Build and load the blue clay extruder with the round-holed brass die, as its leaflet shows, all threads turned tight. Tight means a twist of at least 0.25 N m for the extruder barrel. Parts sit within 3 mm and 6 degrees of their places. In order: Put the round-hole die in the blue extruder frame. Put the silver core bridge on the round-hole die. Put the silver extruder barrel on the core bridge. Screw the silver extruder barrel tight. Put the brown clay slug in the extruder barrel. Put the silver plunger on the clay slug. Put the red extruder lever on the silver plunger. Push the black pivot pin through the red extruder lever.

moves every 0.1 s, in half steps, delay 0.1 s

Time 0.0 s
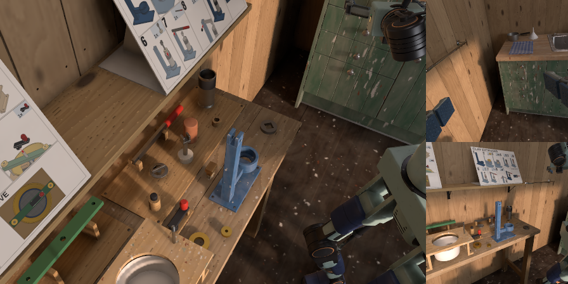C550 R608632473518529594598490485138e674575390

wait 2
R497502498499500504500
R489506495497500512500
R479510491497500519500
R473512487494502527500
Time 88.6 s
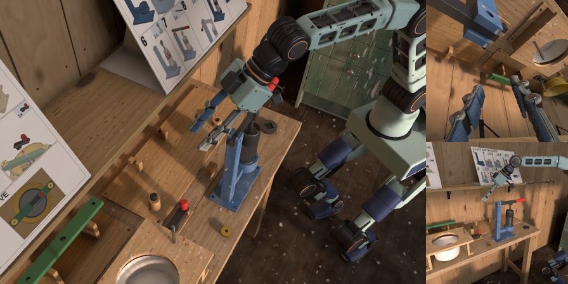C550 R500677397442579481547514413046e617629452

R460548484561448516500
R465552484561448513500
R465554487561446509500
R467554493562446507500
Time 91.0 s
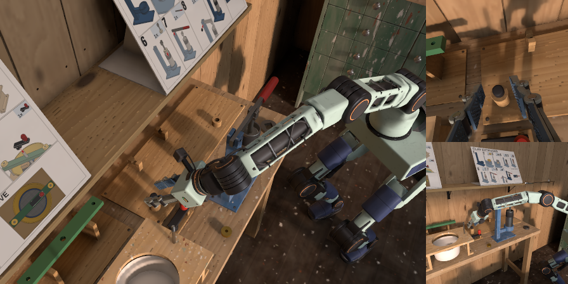C550 R473732394435571528539500592046e589673427

R497506501
hold
R500500500500500500460
R500500500500500500460
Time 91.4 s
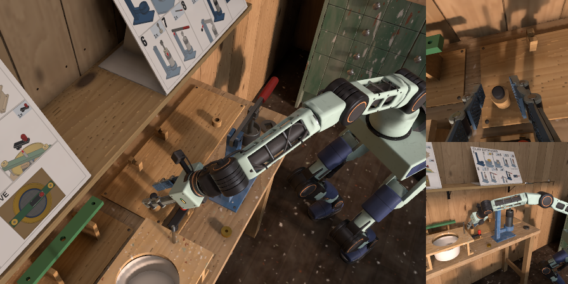C550 R473733395435571527539500592046e588673427

R500500500500500500460
R500500500500500500460
R500500500
hold
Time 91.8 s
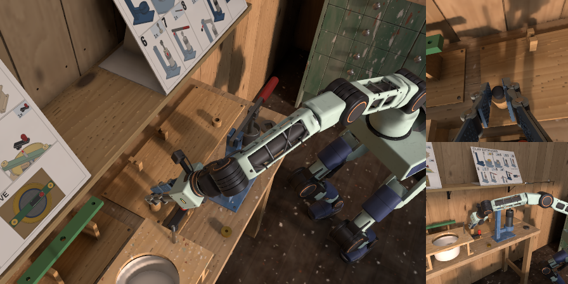C550 R473733395435571528539500592019e588673427

hold
hold
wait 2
R500488500
R500474500
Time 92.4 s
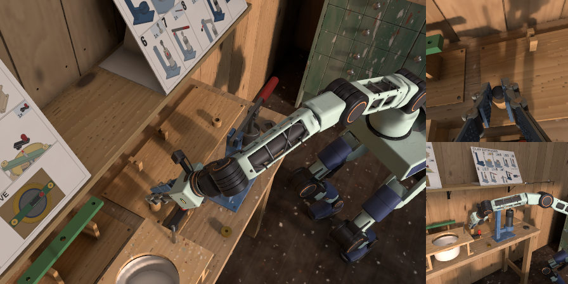C550 R473733395435571528539500592018e588673427

R500460500
R500452500
R500452500
R502454501499502502500
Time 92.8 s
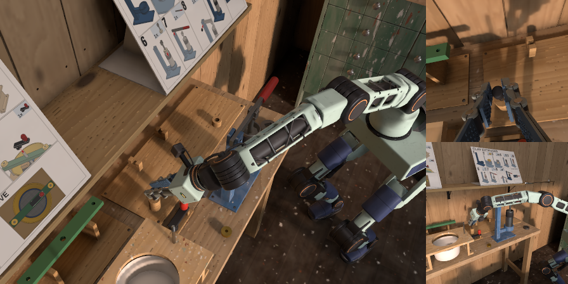C550 R473724395435571527539500592018e589672428

R517456496491514506500
R537454491479526510500
R562452485463542517500
R579450485451556521500
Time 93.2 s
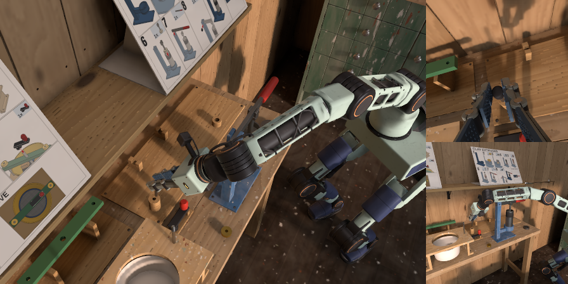C550 R476716394435570528548509587018e592666428

R589448484447562523500
R592450483445564522500
R594454484445564522500
R594456484446564525500
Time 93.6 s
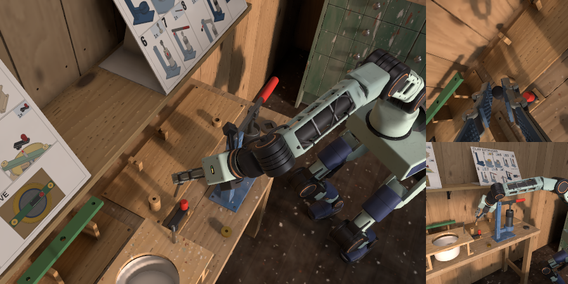C550 R497704390435570529575552542018e610646428

R592460486446564525500
R595462486446566525500
R593466489446566525500
R588470490446564525500
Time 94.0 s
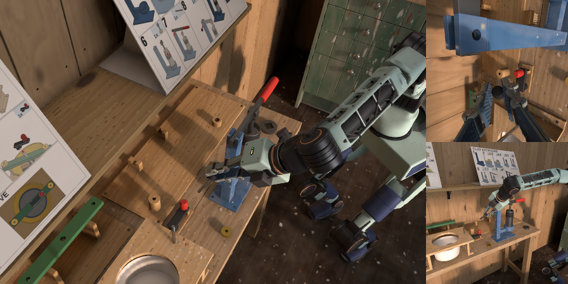C550 R517695387436570530568571480018e625636429

R577474495446564525500
R569476497446564525500
R557478501447564527500
R546480506447564527500
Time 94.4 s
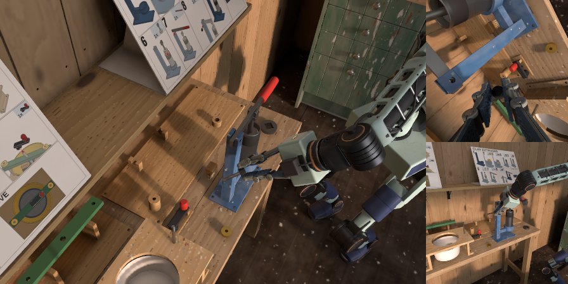C550 R534690386436571531533561428018e635631432

R537482510447564527500
R528484511448562526500
R521486511449560527500
R516486513453556524500
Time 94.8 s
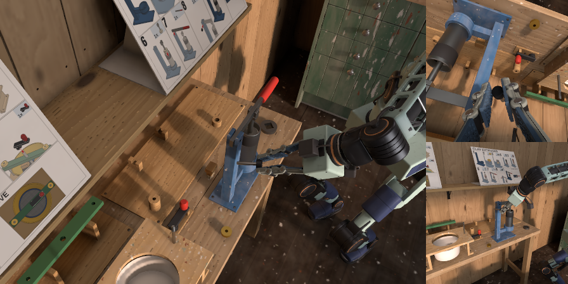C550 R541686388437571533483528406018e641628434

R510490511464546519500
R505494508475530513500
R502498504488516507500
R502498501
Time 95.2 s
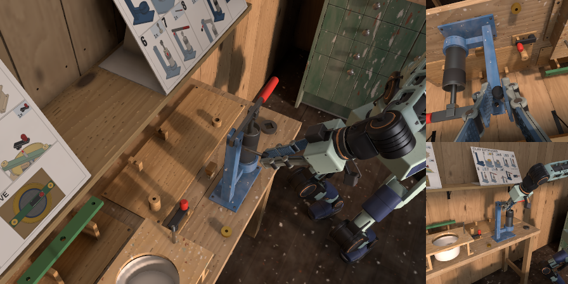C550 R543684391438571534454502411018e642628434

R501500498499500502500
hold
hold
R493500510499502502500
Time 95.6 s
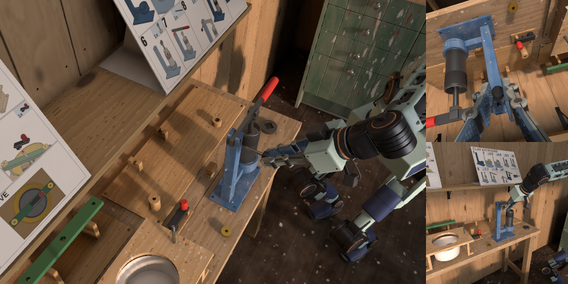C550 R543684391437570534453500412018e643627435

R489500521498504503500
R489500521498504503500
R494500513
R494500506
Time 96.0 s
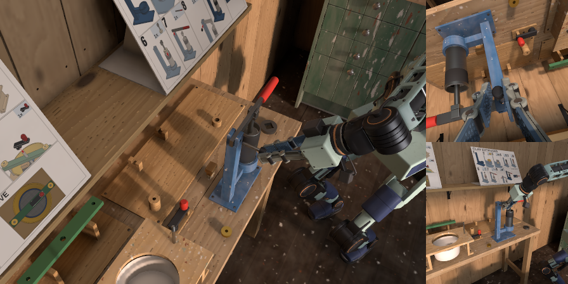C550 R541684394437570534451498413018e643627436

R492500505
R492500505
R495502504
R495502504
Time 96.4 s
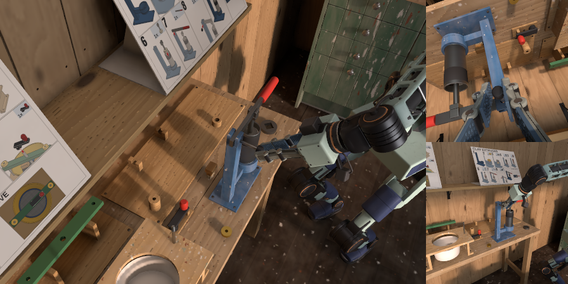C550 R540684395437570534451498413018e642627436

R495502504
R493500503
R491500503
R491500503
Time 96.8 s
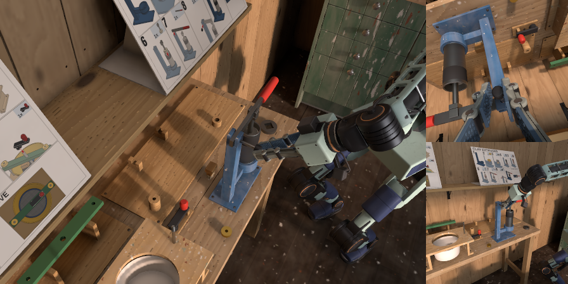C550 R539684396437570534451498413018e641627436

R491500503
R492498505500500500500
R492498505
hold
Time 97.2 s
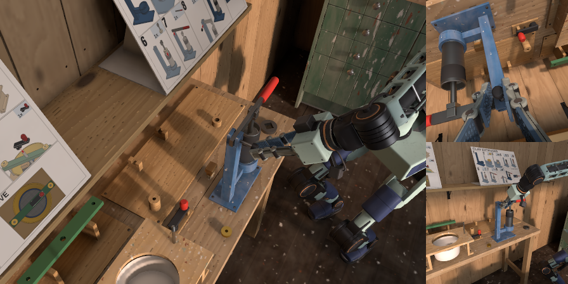C550 R537684397437570535450498413018e641627436

R497500501
hold
hold
R496500502
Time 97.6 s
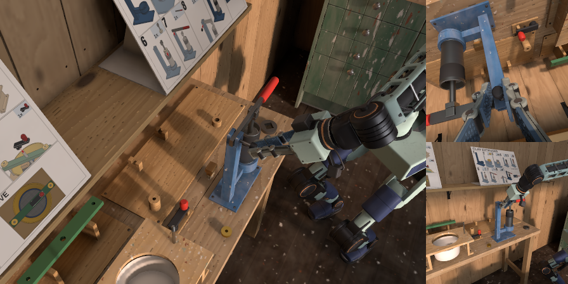C550 R536684397437570535450498413018e641627436

R492500505
R488500507
R485500509
R481500511
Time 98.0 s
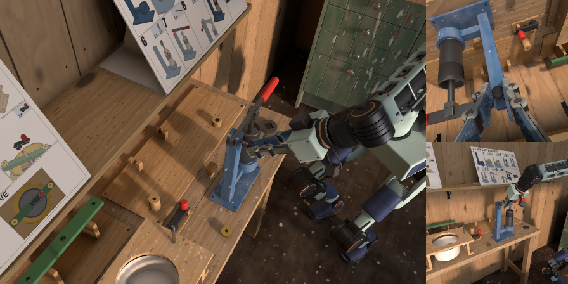C550 R535684398437570534451498413018e640627436

R481500511
R483500511
R485500509
R488500507
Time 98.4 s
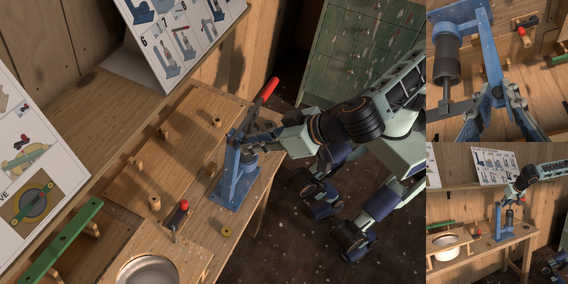C550 R531684400437570534451498413018e639627436

R491500506
R490500505
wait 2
R495500504
R499500502499500502522
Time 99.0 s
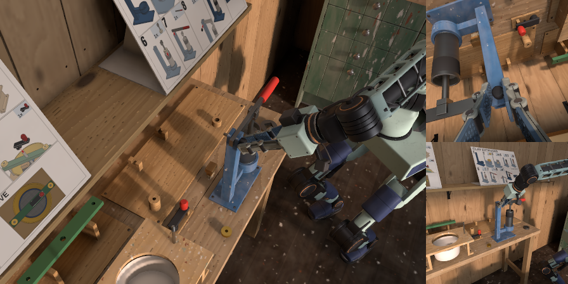C550 R530684400437570534451498413018e638628436

hold
hold
hold
hold
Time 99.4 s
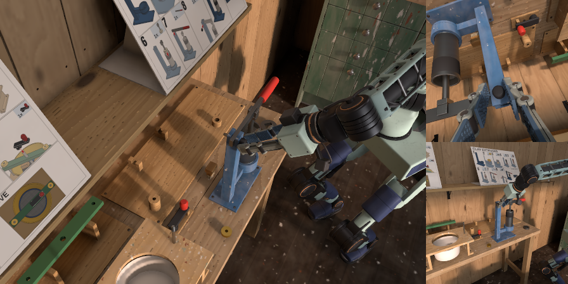C550 R530684401437570534451498413039e638627437

hold
R501498498
R512494493
R527488484
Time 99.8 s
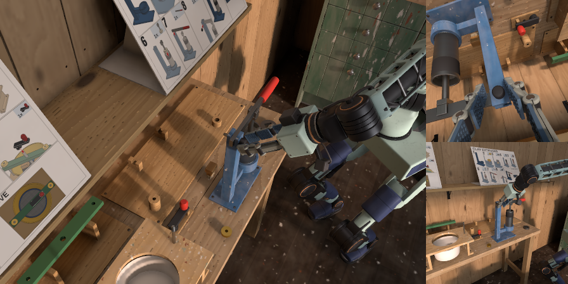C550 R531684400437570534451498413040e639627437

R541474477
R549460472
R548450474
R541450477
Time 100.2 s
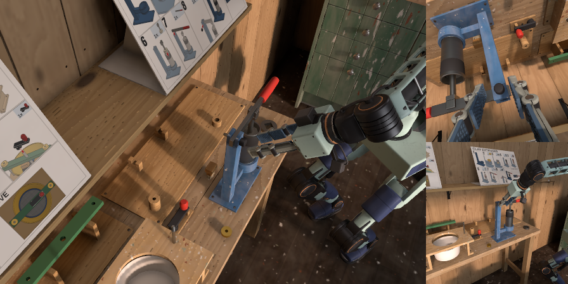C550 R540677395437570534451497413041e642626438

R530458484
R519472489
R509486494503502499500
hold
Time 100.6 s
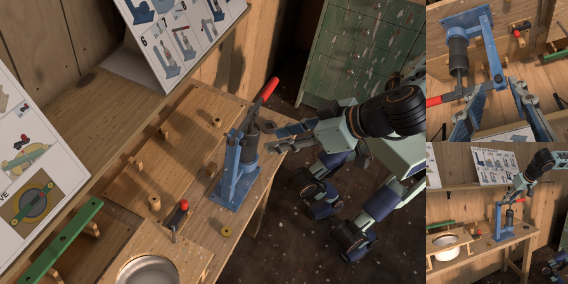C550 R546669392437570534451498413041e644626437

hold
R499500502
hold
hold
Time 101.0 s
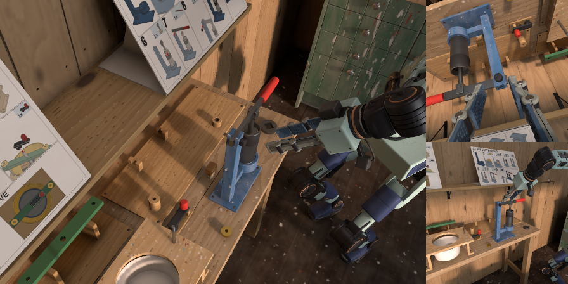C550 R546669392437570535450499413041e643626437

hold
hold
hold
hold
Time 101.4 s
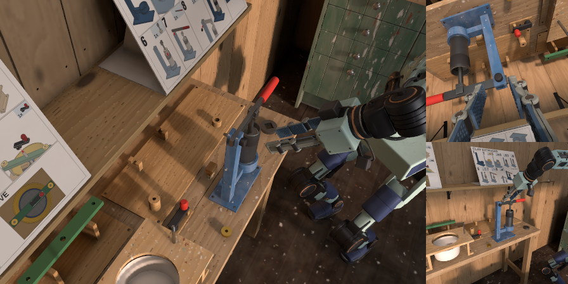C550 R546669392437570535450499413041e643626437

hold
hold
hold
hold
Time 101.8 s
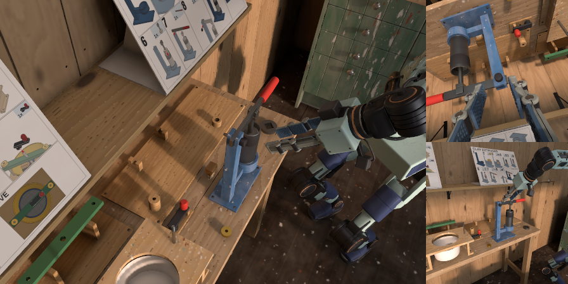C550 R546669392437570535450499413041e643626437

done
